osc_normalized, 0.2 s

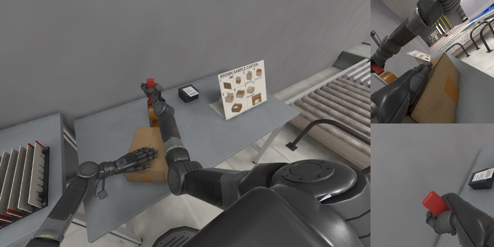R 742 -206 285, 84 54 0, 53 -84 -3, 0, tips 27 51 114, 21 44 91, 6 33 76, -9 27 74, -20 26 72. L 445 -45 47, -1 -45 -89, 1 89 -45, 30, tips 55 -104 74, 27 -144 97, 4 -154 101, -18 -145 97, -40 -123 85. Base. Head -32 46. Camera 63 -44 700, 58 -37 -72, -53 -85 0

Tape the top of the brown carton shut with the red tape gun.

[-0.006, 0.035, -0.014, 0.006, 0.066, 0.076, 1.00, 0.000, 0.000, 0.000, 0.000, 0.000, 0.000, 0.000, 0.000, 0.000, 0.000, 0.000, 0.000, 0.000, 0.000, 0.000, 0.000, 0.000, 0.000, 0.000, 0.000, 0.000, 0.44, 0.000, 0.000, 0.000, 0.000, 0.000, 0.000, 0.004, 0.010, 0.013, 0.000, 0.000, 0.000, 0.000, 0.000, 0.000, 0.000, 0.000, 0.000, 0.000, 0.000]
